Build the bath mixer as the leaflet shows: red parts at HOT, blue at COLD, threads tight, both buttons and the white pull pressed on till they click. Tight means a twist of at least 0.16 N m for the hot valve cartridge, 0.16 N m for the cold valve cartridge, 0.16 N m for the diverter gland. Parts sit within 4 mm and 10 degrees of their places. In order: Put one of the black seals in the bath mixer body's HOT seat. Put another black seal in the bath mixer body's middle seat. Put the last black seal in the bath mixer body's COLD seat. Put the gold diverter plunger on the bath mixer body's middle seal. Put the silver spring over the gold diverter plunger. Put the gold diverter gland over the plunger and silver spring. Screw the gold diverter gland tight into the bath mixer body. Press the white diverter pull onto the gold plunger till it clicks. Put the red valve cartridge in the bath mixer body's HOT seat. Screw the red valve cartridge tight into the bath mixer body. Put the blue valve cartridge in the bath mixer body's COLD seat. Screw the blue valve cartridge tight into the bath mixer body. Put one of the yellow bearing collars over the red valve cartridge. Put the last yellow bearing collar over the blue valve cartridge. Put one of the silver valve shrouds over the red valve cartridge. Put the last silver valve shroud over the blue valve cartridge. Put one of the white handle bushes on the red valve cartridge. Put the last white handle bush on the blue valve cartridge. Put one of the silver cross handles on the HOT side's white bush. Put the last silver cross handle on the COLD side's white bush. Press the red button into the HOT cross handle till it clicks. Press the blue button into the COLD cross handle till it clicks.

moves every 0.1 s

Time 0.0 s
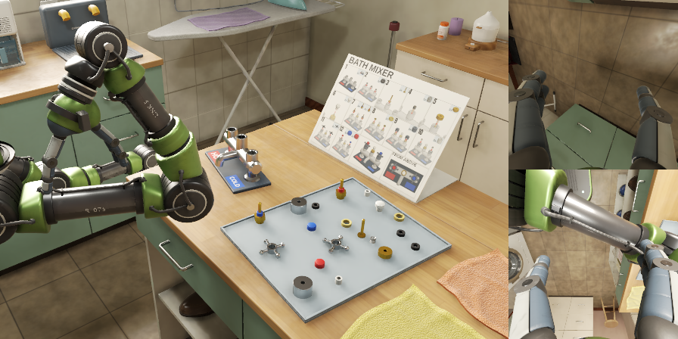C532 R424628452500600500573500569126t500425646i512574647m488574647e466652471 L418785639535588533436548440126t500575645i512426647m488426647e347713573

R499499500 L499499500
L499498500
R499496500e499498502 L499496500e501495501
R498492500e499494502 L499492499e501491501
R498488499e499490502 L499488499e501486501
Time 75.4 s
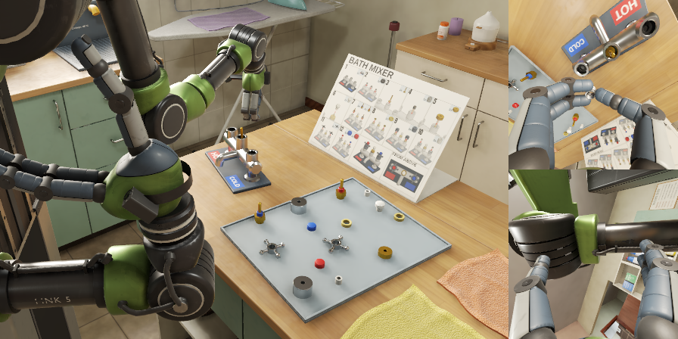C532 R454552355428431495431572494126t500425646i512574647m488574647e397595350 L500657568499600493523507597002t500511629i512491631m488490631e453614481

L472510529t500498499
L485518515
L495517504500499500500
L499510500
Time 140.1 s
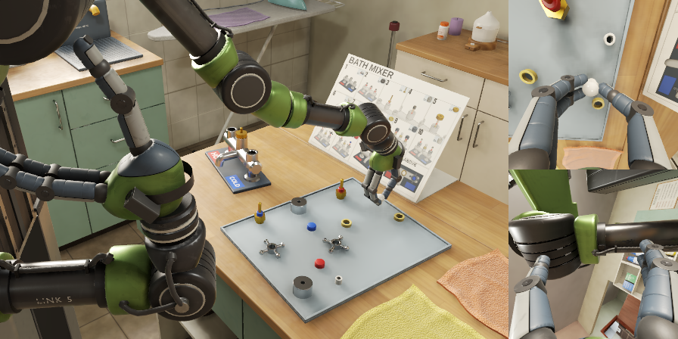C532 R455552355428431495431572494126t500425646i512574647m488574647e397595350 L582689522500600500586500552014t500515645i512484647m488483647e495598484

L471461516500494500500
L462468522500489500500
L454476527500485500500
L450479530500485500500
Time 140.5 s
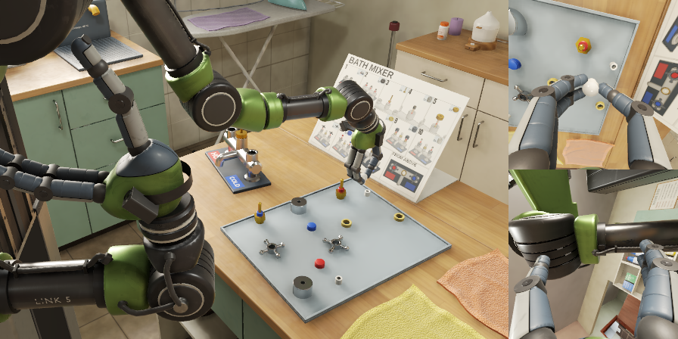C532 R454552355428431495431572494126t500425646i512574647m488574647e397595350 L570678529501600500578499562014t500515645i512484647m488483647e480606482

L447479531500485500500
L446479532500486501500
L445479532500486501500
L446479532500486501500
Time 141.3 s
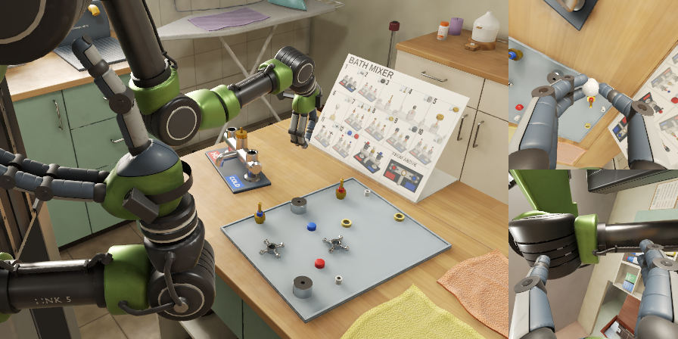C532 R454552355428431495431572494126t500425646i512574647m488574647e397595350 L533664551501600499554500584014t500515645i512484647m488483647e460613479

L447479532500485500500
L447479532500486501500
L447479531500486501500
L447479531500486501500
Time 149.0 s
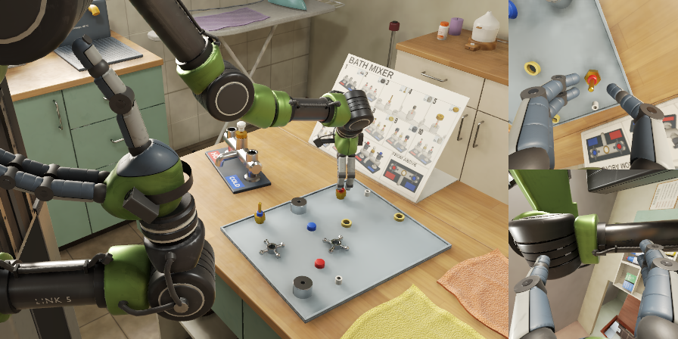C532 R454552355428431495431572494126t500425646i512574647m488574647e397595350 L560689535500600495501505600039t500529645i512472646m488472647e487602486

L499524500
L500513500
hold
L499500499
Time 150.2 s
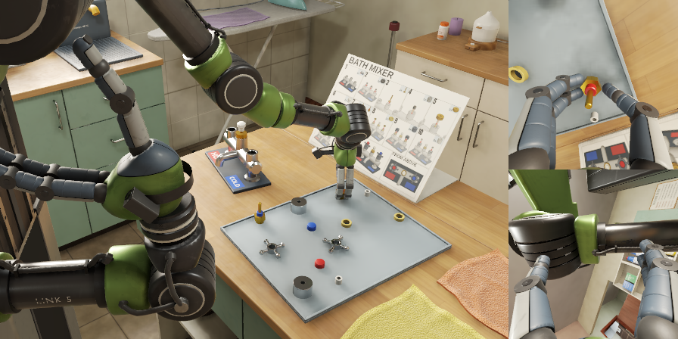C532 R455552355428431495431572494126t500425646i512574647m488574647e397595350 L560695535500600495501505600025t500521645i512479646m488479647e491599487

Lt500495500i500504500m500505500
Lt500501500i500505500m500502500
Lt500497499i500502499m500502499
Lt500493497i500504498m500505498
Lt500489496i500505498m500507498
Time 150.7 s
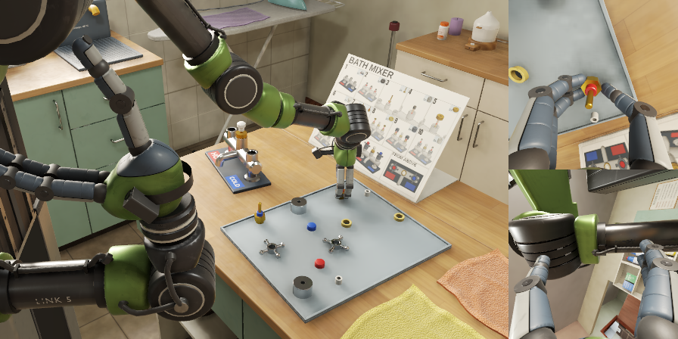C532 R455552355428431495431572494126t500425646i512574647m488574647e397595350 L560695535500600495501505600020t500519645i512481646m488482646e491599487

Li500506498
Lm500507498
Li500507498
hold
Lm500508497
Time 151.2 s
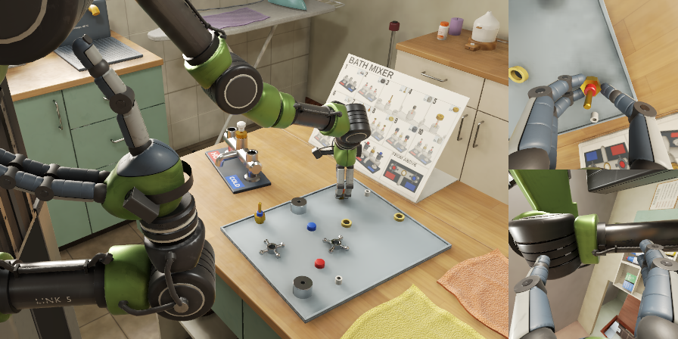C532 R455552355428431495431572494126t500425646i512574647m488574647e397595350 L560695535500600495501505600020t500518645i512481646m488482647e491599487

hold
hold
L499490500t500490497i500508498
L497479501
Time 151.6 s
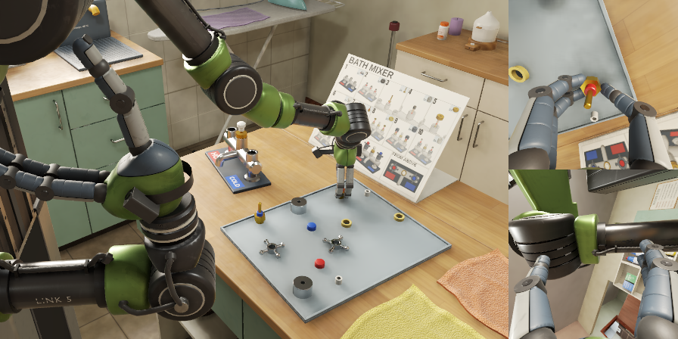C532 R455552355428431495431572494126t500425646i512574647m488574647e397595350 L560694535500600495501505600019t500518645i512481646m488482646e490600487

L491466506500499500500
L483460511500497500500
L479465514500491500500
L477475515500484500500
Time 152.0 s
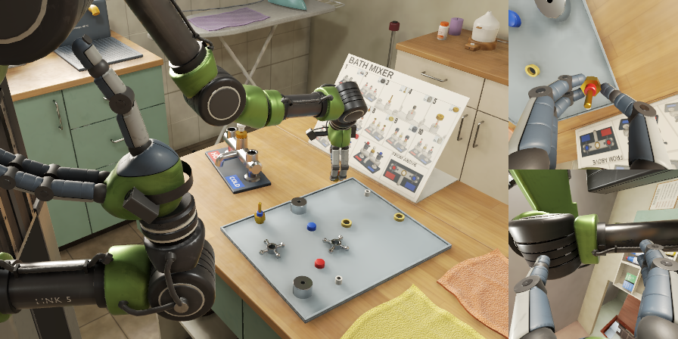C532 R454552355428431495431572494126t500425646i512574647m488574647e397595350 L555682539501600495495505600019t500518645i512481646m488482646e482605485

L473482519499479500500
L467484524499477500500
L462483528500477500500
L460482529500476501500
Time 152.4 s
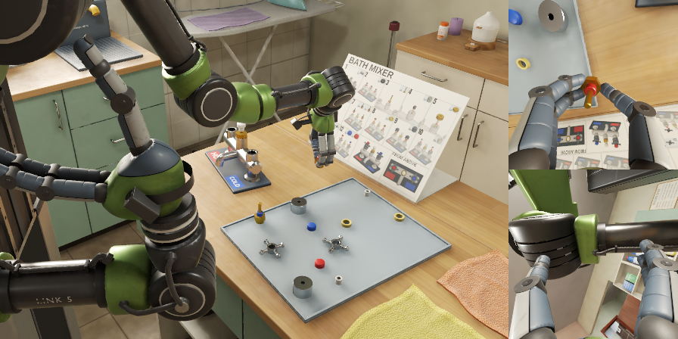C532 R455552355428431495431572494126t500425646i512574647m488574647e397595350 L544677547503600495469506595019t500518645i512481646m488482646e478606486

L459482529500476501500
L459482529500476501500
L460482529500477501500
L460482530500477500500
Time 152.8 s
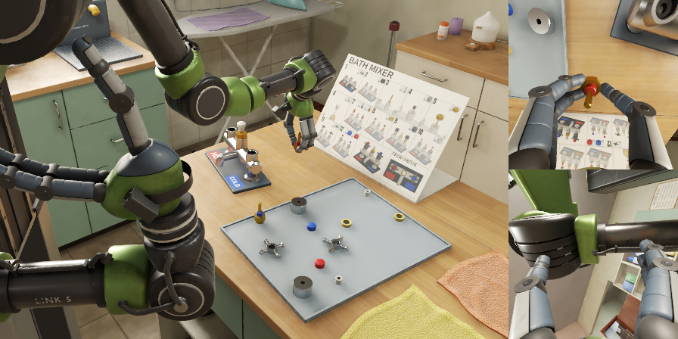C532 R454552355428431495431572494126t500425646i512574647m488574647e397595350 L531671557503600495443506582019t500518645i512481646m488482646e473607489

L460482530500476500500
L459482530500476500500
L460481529500476501500
L460481529500477501500
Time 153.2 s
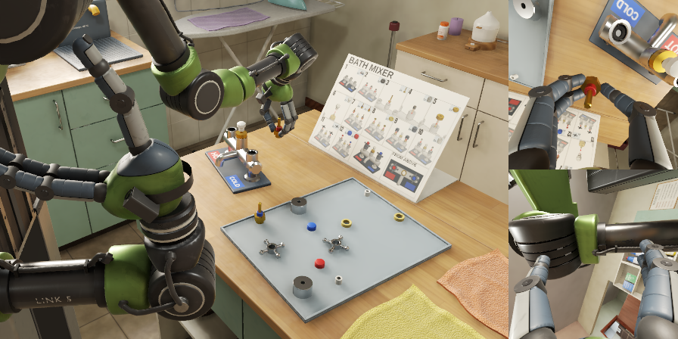C532 R455552355428431495431572494126t500425646i512574647m488574647e397595350 L517665568505600496423506563019t500518645i512481646m488482646e470607494

L460482529500477501500
L459482529500476501500
L459482529500476501500
L460482529500476500500
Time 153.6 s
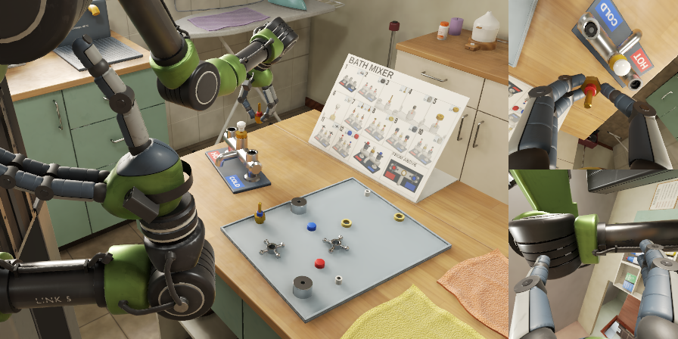C532 R454552355428431495431572494126t500425646i512574647m488574647e397595350 L503659578505600498408506539019t500518645i512481646m488482646e468605500

L460482529500477500500
L461482528500477500500
L464485525500477501500
L470491521500477501500
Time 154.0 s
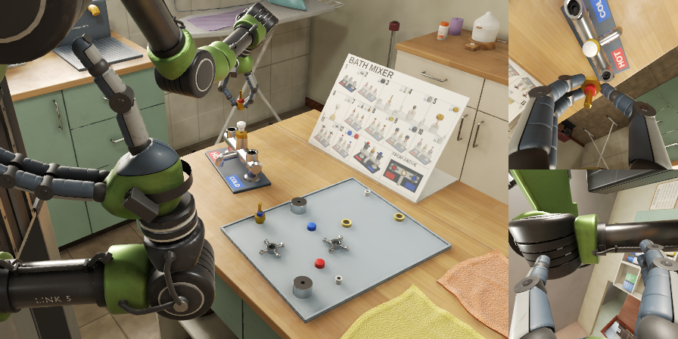C532 R454552355428431495431572494126t500425646i512574647m488574647e397595350 L490654588506600499401506512019t500518645i512481646m488482646e466602508

L476511516500484501500
L482529512
L489539506
L494534503
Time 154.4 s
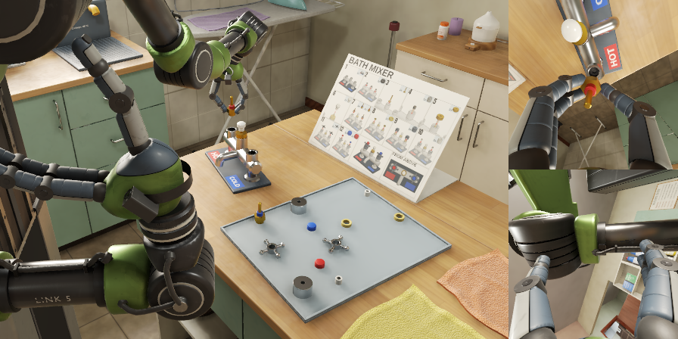C532 R454552355428431495431572494126t500425646i512574647m488574647e397595350 L485663592505600499400505502019t500518645i512481646m488482646e465599513

L498522500
hold
hold
L500500498
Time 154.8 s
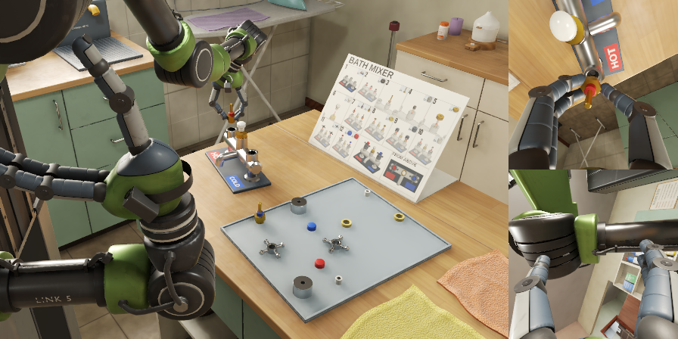C532 R454552355428431495431572494126t500425646i512574647m488574647e397595350 L485668592505600499400505502019t500518645i512481646m488482646e465599514

hold
hold
Lt500491497i500509497
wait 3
L499504499501499499500
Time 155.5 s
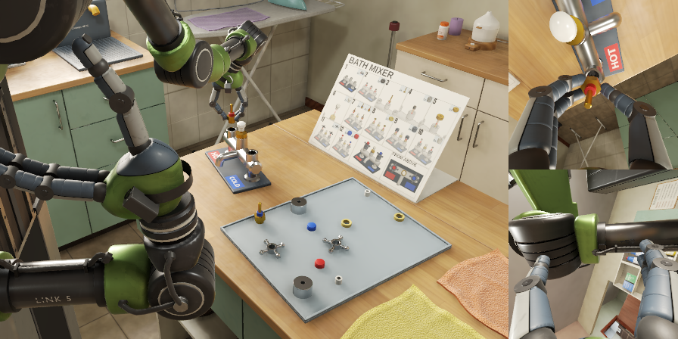C532 R454552355428431495431572494126t500425646i512574647m488574647e397595350 L485668592505600499400505502019t500518645i512481646m488482646e465599514

L499510499502499498500
L498514499
L499513499
L499510499
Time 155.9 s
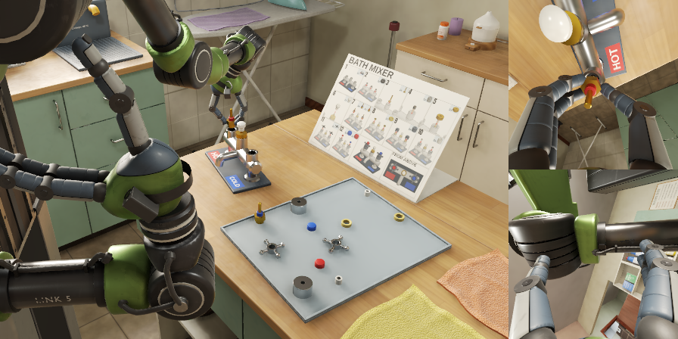C532 R454552355428431495431572494126t500425646i512574647m488574647e397595350 L484672592507600501400507501019t500518645i512481646m488482646e464599513

L500508499
hold
hold
L499499499
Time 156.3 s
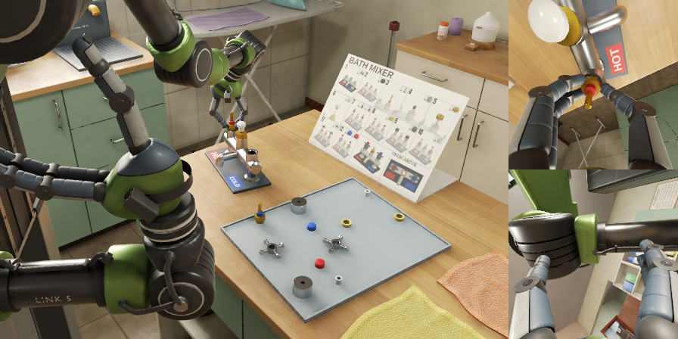C532 R454552355428431495431572494126t500425646i512574647m488574647e397595350 L485675592507600501400507501019t500518645i512481646m488482646e465599514

hold
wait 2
L499498499500504499500
L499498499500511499500
L500498500501531499500
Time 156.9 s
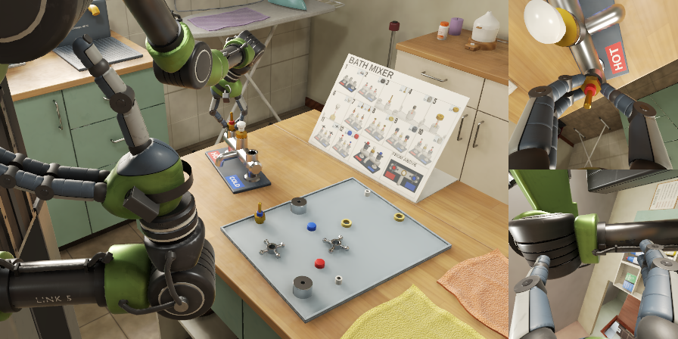C532 R454552355428431495431572494126t500425646i512574647m488574647e397595350 L485674592508600500401508508019t500518645i512481646m488482646e464599513

L501499500501550500500
L501499500501564500500
L502499500501569500500
L501499499501571500500
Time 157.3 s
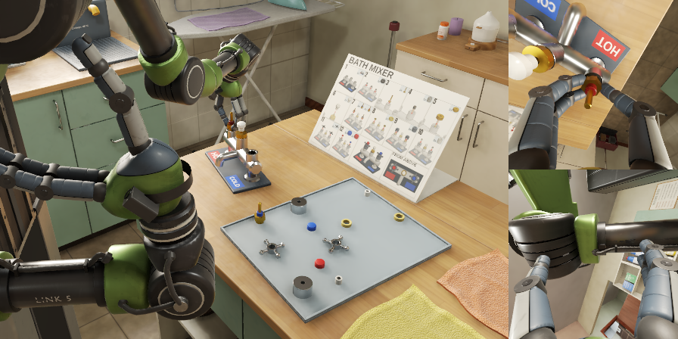C532 R454552355428431495431572494126t500425646i512574647m488574647e397595350 L485675593507600495431508572018t500518645i512481646m488484646e461604505

L502498499501571500500
L501499498501570500500
L501499498501566499500
L501498498501548499500
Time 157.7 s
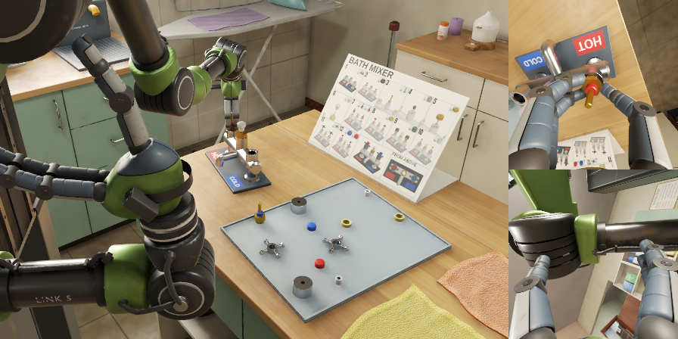C532 R454552355428431495431572494126t500425646i512574647m488574647e397595350 L486675593501600492504508600018t500518645i512481646m488484646e456608499

L500498499501526499500m500505498
L500498499501509499500
hold
hold
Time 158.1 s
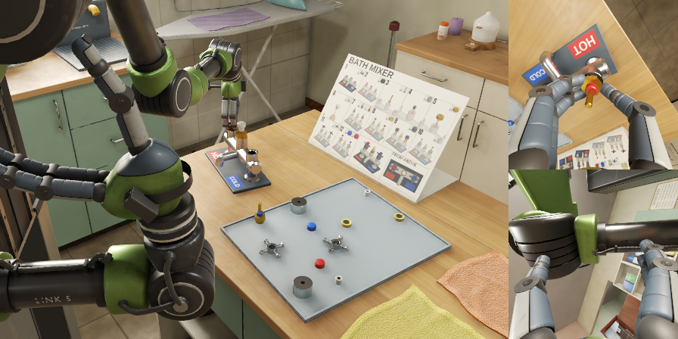C532 R454552355428431495431572494126t500425646i512574647m488574647e397595350 L486675593500600493519507598018t500518645i512481646m488484646e455609498

L499498499500499499500t500493498i500507497m500504499
L499499499500497500500t500497499i500503499m500501499
L498499497502494500500t500501500i500499500m500499500
L497499496504488501500t500502500i500498500m500498500
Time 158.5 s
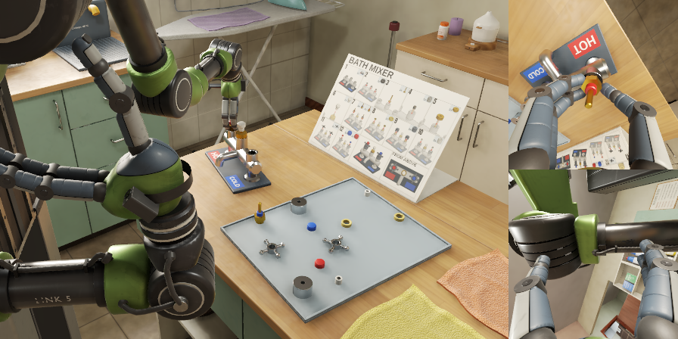C532 R454552355428431495431572494126t500425646i512574647m488574647e397595350 L486675593501600494514506599021t500519645i512480646m488483646e455609498

L497500495504472501500t500503500i500497500m500497500
L497500496502454502500t500504500i500496500m500496500
L498500497501439501500t500505500m500494500
L499499499500431501500
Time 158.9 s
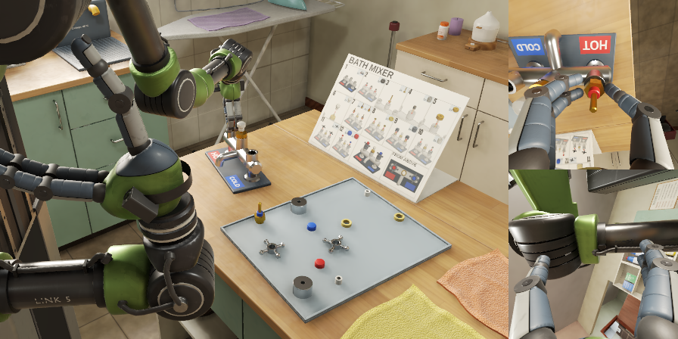C532 R454552355428431495431572494126t500425646i512574647m488574647e397595350 L485675591502600497462504592031t500525645i512476646m488478646e457609497

L500499500501428501500t500502499i500499500
L500498501500426501500t500501500i500499500
L500498500500426501500
L500498499499425501500m500499500
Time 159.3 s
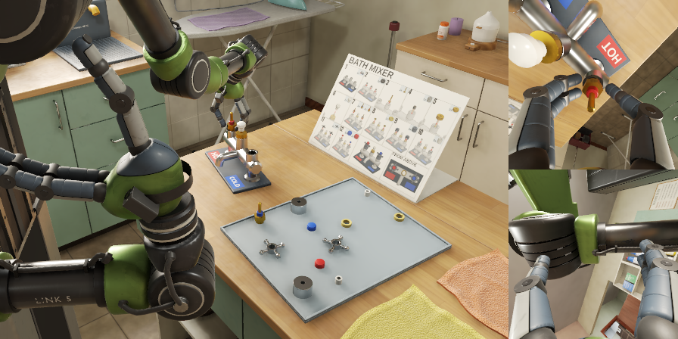C532 R454552355428431495431572494126t500425646i512574647m488574647e397595350 L485675592504600500405504531034t500527645i512475646m488476646e463602508

L500498498499426501500t500499500
L499498498499426500500
L499497498499426500500
L499497498498426500500
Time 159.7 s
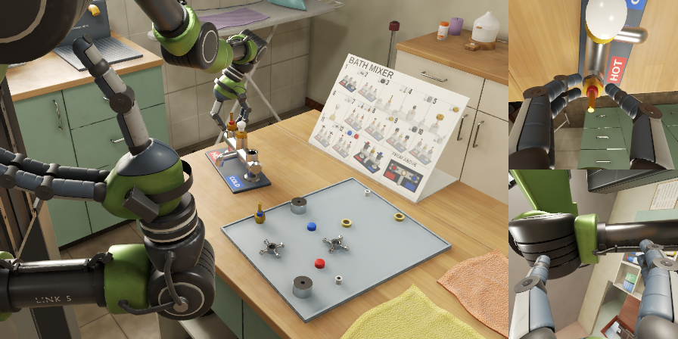C532 R454552355428431495431572494126t500425646i512574647m488574647e397595350 L485675592503600503415504447034t500526645i512475646m488475646e467591522

L499497498498443500500
L499497497498466500500
hold
hold
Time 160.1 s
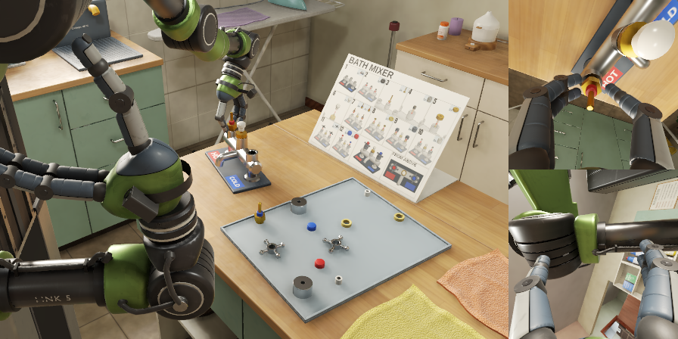C532 R454552355428431495431572494126t500425646i512574647m488574647e397595351 L485675591501600502443502418034t500526645i512475646m488475646e467585530

hold
L500499499500501499500t500499500i500501500m500501500
L500499500500503499500t500490500i500510500m500509500
L500499500500504500500t500497500i500502500m500502500
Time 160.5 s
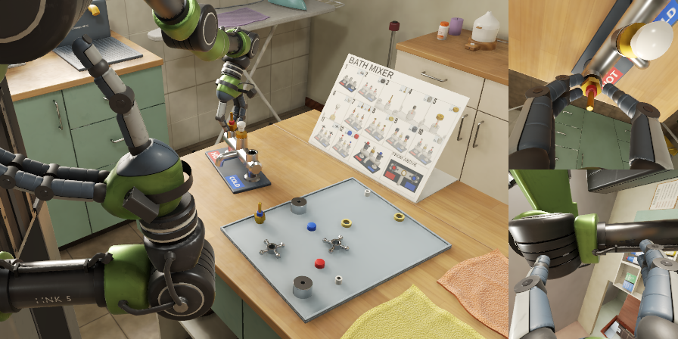C532 R454552355428431495431572494126t500425646i512574647m488574647e397595350 L485675592502600502442502419025t500521645i512480647m488479646e467584530

L499499499500505500500t500489497i500508498m500508498
L500499499500507500500t500499500i500505500m500504500
L499499499501513500500t500501501i500504501m500503501
L499499500501532500500t500494498i500503499m500503499
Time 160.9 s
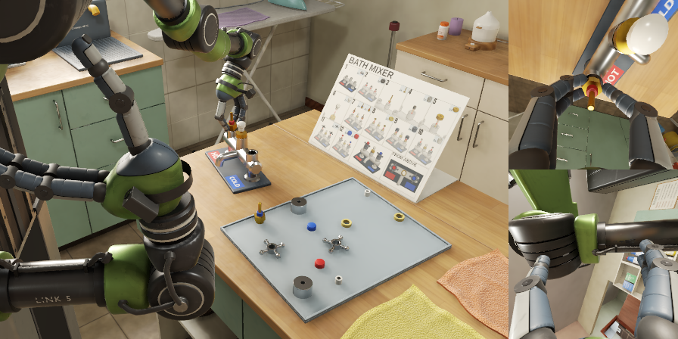C532 R454552355428431495431572494126t500425646i512574647m488574647e397595350 L485675592502600502433503426022t500521646i512483647m488482647e468585530

L499500499501552499500t500483493i500509496m500509496
L499499499500566500500t500476489i500515493m500515494
L499498500501572500500
L499498500501573501500t500477490i500516494m500517494
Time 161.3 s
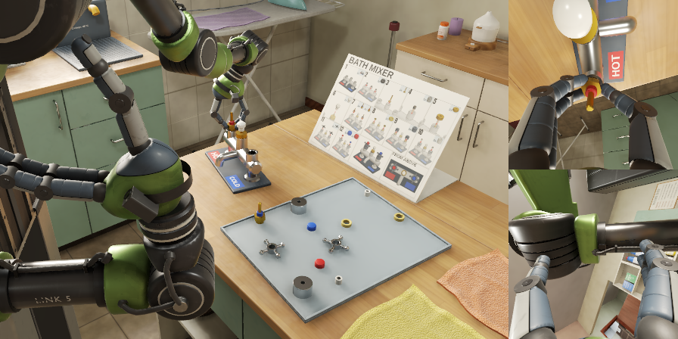C532 R454552355428431495431572494126t500425646i512574647m488574647e397595350 L485675592504600500400504491018t500518644i512484646m488482646e467594519

L500498500501574500500t500477489
L500498500501574501500i500516493m500517493
L501498500501574500500
L501498500502574500500
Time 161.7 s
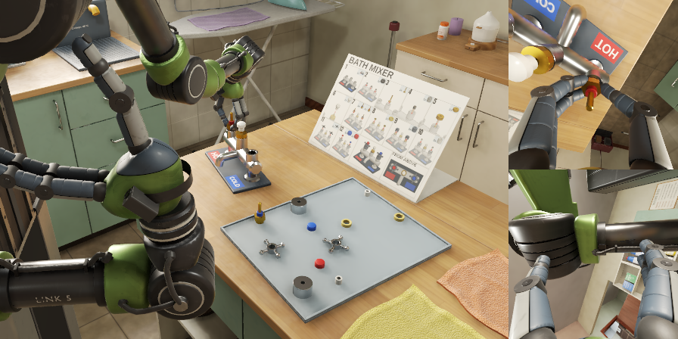C532 R454552355428431495431572494126t500425646i512574647m488574647e397595350 L485675592502600497429504570017t500518644i512484645m488483646e462604505

L501498499502573499500
L501498499502570499500
L501498499502567499500
L501497499502550499500
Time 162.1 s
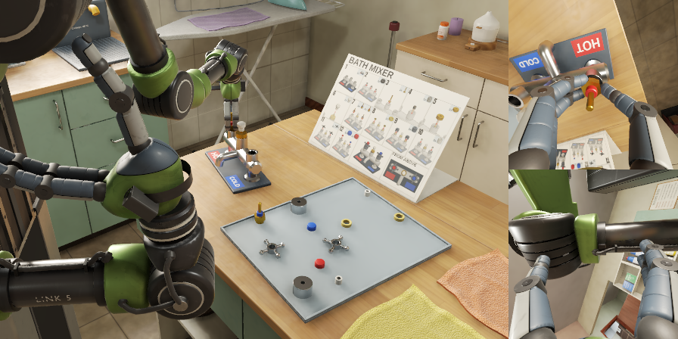C532 R454552355428431495431572494126t500425646i512574647m488574647e397595351 L485675593499600496503504600017t500518644i512484645m488483646e455609497

L500497499502529499500
hold
hold
hold
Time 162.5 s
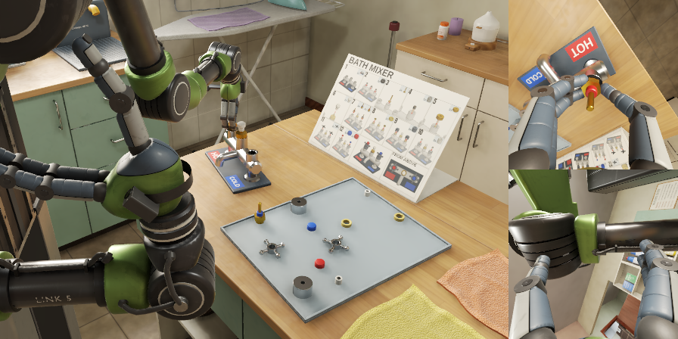C532 R454552355428431495431572494126t500425646i512574647m488574647e397595351 L485675593499600498519502598017t500518644i512484645m488483646e454610495

L500497498500498499500t500480491i500514495m500516494
L500498498500496499500t500491497i500506498m500507498
L500498498500493500500t500501500i500499500m500499500
L500498498500488500500t500502500i500498500m500498500
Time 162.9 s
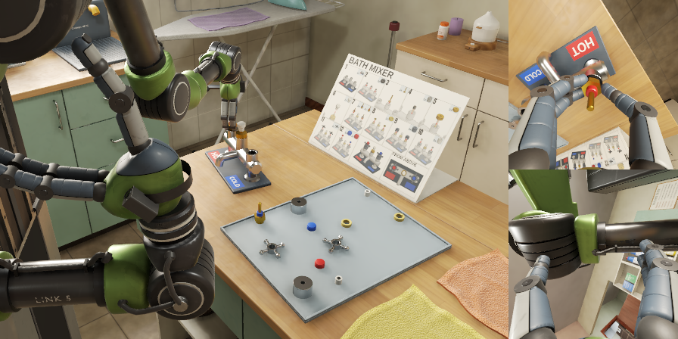C532 R454552355428431495431572494126t500425646i512574647m488574647e397595350 L485675593500600498514502599020t500520645i512483646m488481646e454610495

L500499497499472500500t500502500i500497500m500498500
L500499497499455500500t500503500i500496500m500497500
L500500498499440500500
L499499500500432501500t500502500
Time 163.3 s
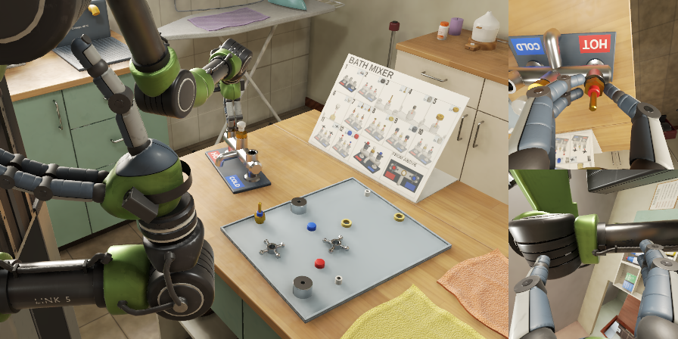C532 R454552355428431495431572494126t500425646i512574647m488574647e397595350 L485675592502600496462504593027t500523645i512479646m488478646e457608498

L499499500500427501500
L499498500500426501500t500500499
L499498499500425501500
L499498499500426501500t500501500i500498500m500499500
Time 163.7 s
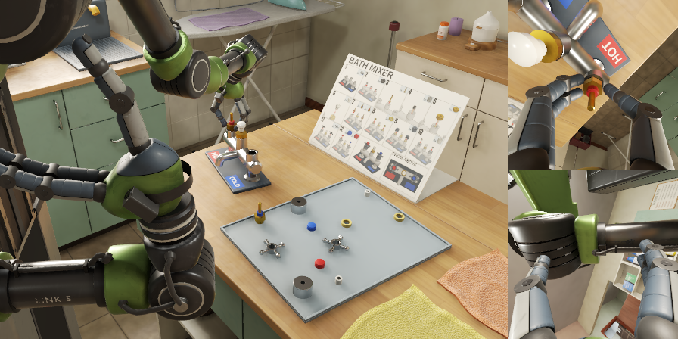C532 R454552355428431495431572494126t500425646i512574647m488574647e397595350 L485675592504600499405504531028t500524644i512479646m488478646e463602508

L500498499499426501500t500501501i500497500m500498500
L500498498499426501500t500502501
L499498498498426500500i500498501
L499498497498426500500
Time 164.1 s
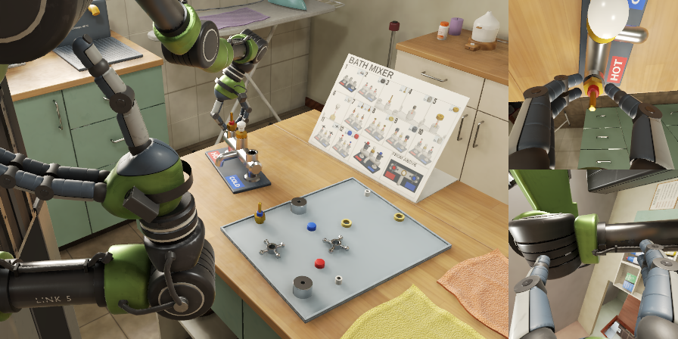C532 R454552355428431495431572494126t500425646i512574647m488574647e397595350 L486675592503600503415504447032t500525645i512476646m488476646e468591523

L499498498498443500500m500499500
L499498498499466500500
L499498498499487499500
hold
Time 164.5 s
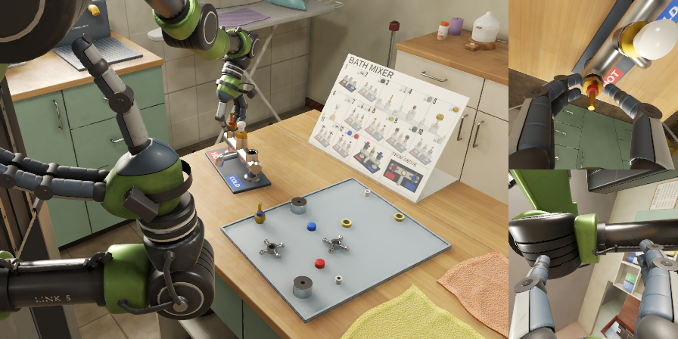C532 R454552355428431495431572494126t500425646i512574647m488574647e397595351 L485675592501600502443503418033t500525645i512475647m488475646e467584530

hold
L500499499500501500500t500500501i500502500m500501501
L500499499500502500500t500491501i500505500m500509501
L500499499500504500500t500490500i500505500m500510500
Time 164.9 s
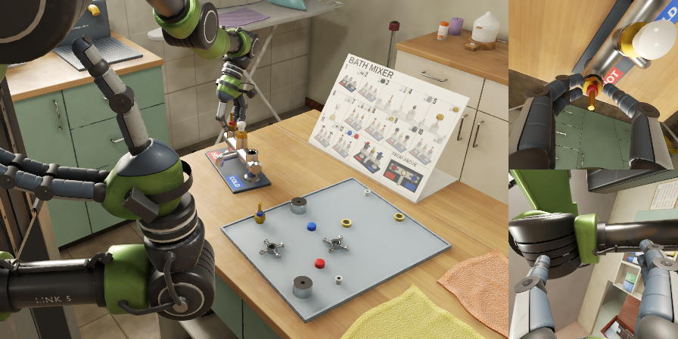C532 R454552355428431495431572494126t500425646i512574647m488574647e397595350 L485675592501600502442502419025t500521646i512478647m488479647e467584531

L499499499500505500500t500494500i500505500m500506500
L500499499500508499500t500500499i500506500m500504500
L500499499500513500500t500498499i500501499m500502499
L500499499501532500500t500491497i500505498m500506498
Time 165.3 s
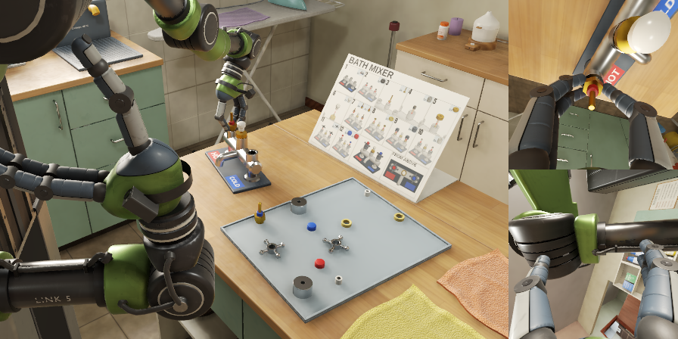C532 R454552355428431495431572494126t500425646i512574647m488574647e397595350 L485675592502600501433502426021t500520646i512481647m488483647e468584530

L500499499501551500500t500484494i500509496m500510496
L500499499501566499500t500480492i500513496m500513495
L500498499501572500500
L500498499501574500500
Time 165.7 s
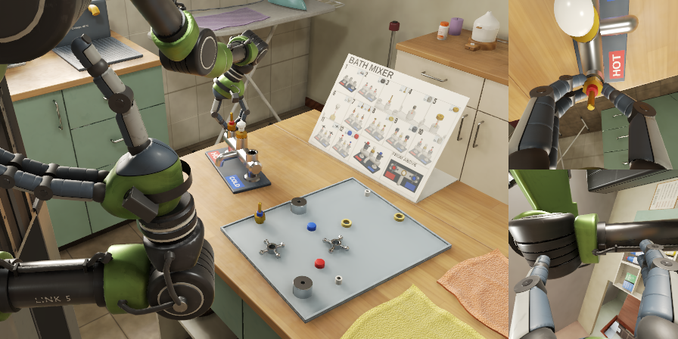C532 R454552355428431495431572494126t500425646i512574647m488574647e397595350 L485675592504600500401504491018t500518645i512482646m488485646e467594519

L500498498501574501500t500482493
L500498498501574501500i500512495
L500498498501574501500
L500498497501574500500
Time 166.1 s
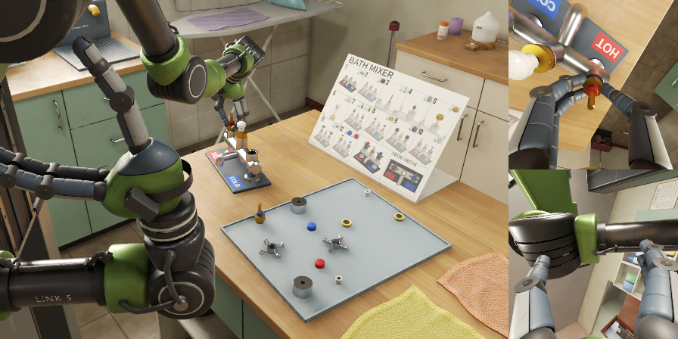C532 R454552356428431495431572494126t500425646i512574647m488574647e397595350 L486675592502600497429504570017t500518645i512482646m488485646e462604505

L500498497501574499500t500483494i500512496m500511496
L500498497502571499500
L499498497502567499500
L499498498502550499500
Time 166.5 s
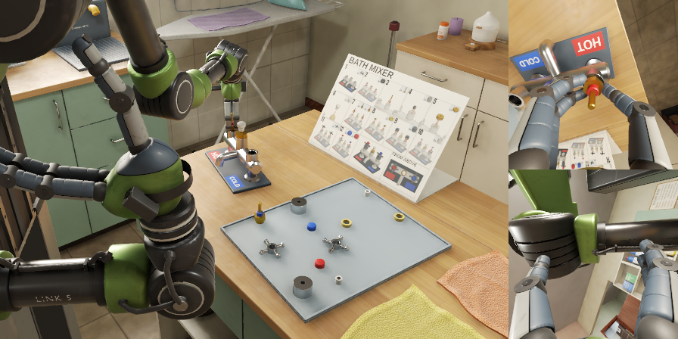C532 R454552355428431495431572494126t500425646i512574647m488574647e397595351 L486675592500600496503504600017t500519646i512483646m488486646e455609496

L499498498502529499500t500483493i500510496m500509496
Lt500484494m500509497
hold
Lm500508497
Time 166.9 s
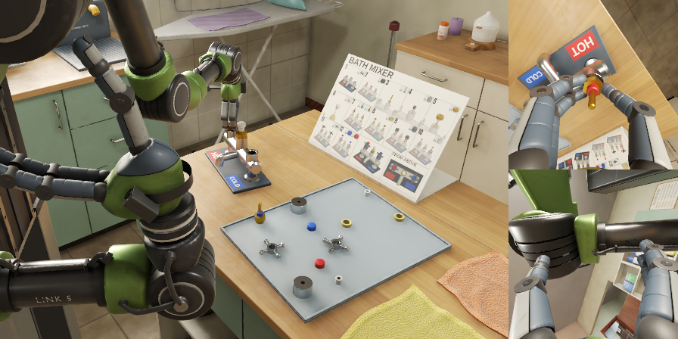C532 R454552355428431495431572494126t500425646i512574647m488574647e397595350 L486675592500600498519502598018t500518645i512482646m488485646e454610495

Lt500486495i500509497
L499498498500499500500t500494498i500504499m500504499
L498498498500497500500t500501500i500499500m500499500
L498498498499494500500t500502500i500498500m500498500
L498498499500491500500t500502500i500497500m500497500
